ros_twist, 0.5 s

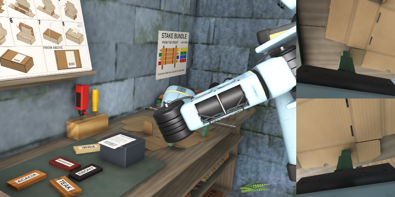R 441 -134 16, 19 10 -98, -10 -99 -12, 0. L 471 109 33, 20 -2 -98, -10 -99 0, 0. Base. Camera -93 1075 466, 56 -79 -23, -81 -59 6

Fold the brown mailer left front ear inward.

right_twist: {linear: {x: 0.000, y: 0.000, z: 0.000}, angular: {x: 0.00, y: 0.00, z: 0.00}}
right_gripper: {position: 0.000}
left_twist: {linear: {x: -0.010, y: -0.088, z: 0.054}, angular: {x: -0.16, y: 0.03, z: -0.02}}
left_gripper: {position: 0.000}
cmd_vel: {linear: {x: 0.000, y: 0.000}, angular: {z: 0.000}}
